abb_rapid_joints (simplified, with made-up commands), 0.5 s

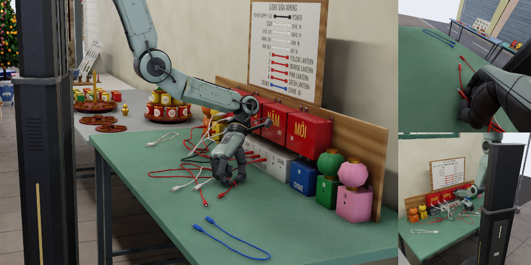R joints -18 12 60 -25 -102 163, 447 -6 -1, 16 -18 -97, -75 -66 0, 5, tips 22 39 129, 24 73 130, 8 53 89, -13 48 80. Torso joints 834. Base. Camera 314 -1598 546, 1 97 -23, 100 -1 2
MoveAbsJ [-17.8,11.6,60.2,-25.4,-102.0,162.7], v10, fine, tool0;
g_MoveTo 4.5;
Set_thumb [22.2,39.3,128.8];
Set_index [24.0,73.2,129.7];
Set_middle [8.2,52.7,89.2];
Set_ring [-13.4,48.4,79.6];
Set_torso [834.0];
Set_base [0.0,0.0,0.0];

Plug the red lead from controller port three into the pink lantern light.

MoveAbsJ [-17.8,11.7,59.9,-25.3,-101.7,162.8], v10, fine, tool0;
g_MoveTo 1.1;
Set_thumb [22.3,44.7,128.9];
Set_index [24.0,76.1,130.7];
Set_middle [8.2,52.9,88.9];
Set_ring [-13.9,48.3,79.3];
